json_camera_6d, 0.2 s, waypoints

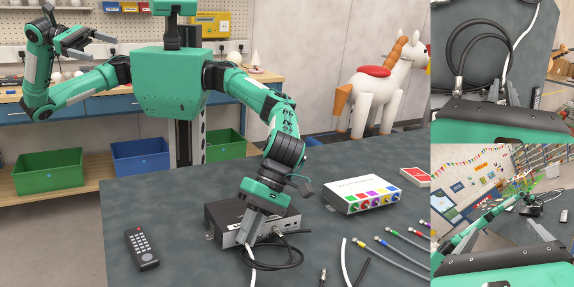R -331 -277 921, 94 30 -18, -34 63 -70, 110. L 66 204 677, -40 91 -8, -78 -39 -49, 16. Camera 492, 1 -92 -40
{"right": {"position": [-0.331, -0.277, 0.921], "rotation": [0.095, -0.713, -0.694, -0.342, 0.632, -0.696], "gripper": 0.110}, "left": {"position": [0.066, 0.204, 0.677], "rotation": [0.479, 0.137, -0.867, -0.779, -0.389, -0.492], "gripper": 0.016}}

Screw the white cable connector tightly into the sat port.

{"right": {"position": [-0.332, -0.277, 0.921], "rotation": [0.093, -0.714, -0.694, -0.342, 0.631, -0.696], "gripper": 0.110}, "left": {"position": [0.064, 0.203, 0.677], "rotation": [0.422, 0.058, -0.905, -0.896, -0.126, -0.426], "gripper": 0.016}}
